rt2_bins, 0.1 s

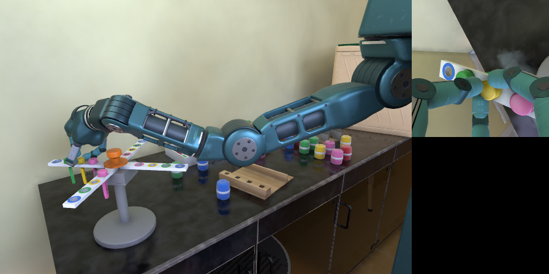R 445 642 216, 54 33 -77, -66 -40 -63, 11, tips 0 -6 146, 15 9 151, -15 9 151. Base. Camera -291 598 475, 87 -38 -32, -42 -91 -4

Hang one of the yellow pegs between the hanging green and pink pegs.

0 128 128 128 128 128 128 255 128 128 128 128 128 128 128 128 128 128 128 128
